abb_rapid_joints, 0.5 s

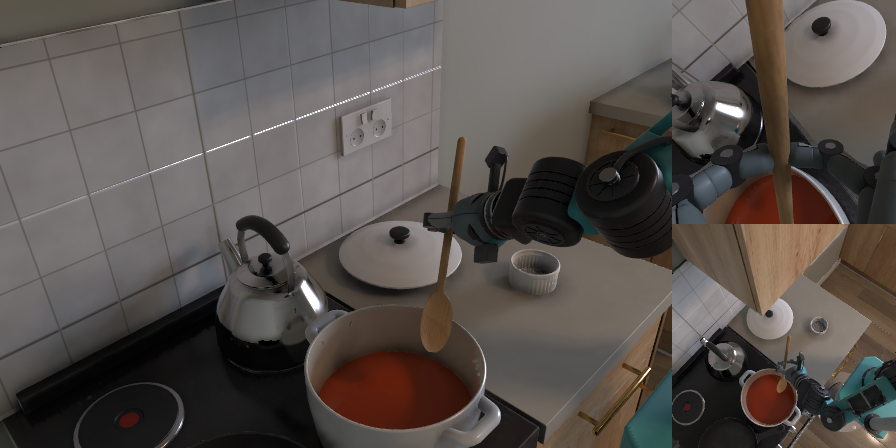R joints -67 16 116 62 22 159, 401 250 255, 79 -25 -57, -50 -80 -34, 5, tips 0 -12 107, 19 73 119, 0 7 109, -19 65 122. Camera -37 840 693, 65 -57 -50, -68 -73 -5
MoveAbsJ [-67.2,15.6,115.5,62.2,22.2,159.3], vmax, fine, tool0;
g_MoveTo 4.5;
Set_thumb [0.0,-12.5,106.6];
Set_index [19.3,72.6,119.0];
Set_middle [0.0,6.9,108.5];
Set_ring [-19.3,65.2,122.1];

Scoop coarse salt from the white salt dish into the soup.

MoveAbsJ [-58.6,13.9,108.9,70.5,33.1,144.6], vmax, fine, tool0;
g_MoveTo 0.0;
Set_thumb [0.0,2.2,96.7];
Set_index [19.3,74.4,117.8];
Set_middle [0.0,-18.1,85.6];
Set_ring [-19.3,64.8,122.2];
